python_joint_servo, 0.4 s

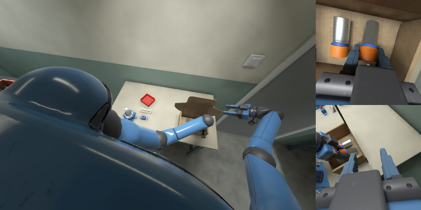R joints 10 45 47 55 -99 -94, 671 -141 216, 0 82 -57, 100 0 0, 50. L joints -34 20 75 -13 -86 56, 534 -29 50, 25 10 -96, 38 -93 0, 38. Torso joints 776. Base. Camera 86 40 849, 45 31 -84, 57 -82 0
right.servo_j([0.181, 0.787, 0.814, 0.957, -1.733, -1.648])
right.gripper.move(0.050)
left.servo_j([-0.589, 0.353, 1.307, -0.225, -1.503, 0.972])
left.gripper.move(0.038)
torso.move(0.776)
base.move(0.000, 0.000, 0.000)

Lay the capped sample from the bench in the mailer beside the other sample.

right.servo_j([0.181, 0.788, 0.812, 0.956, -1.732, -1.648])
left.servo_j([-0.595, 0.352, 1.221, -0.215, -1.427, 0.994])
left.gripper.move(0.052)
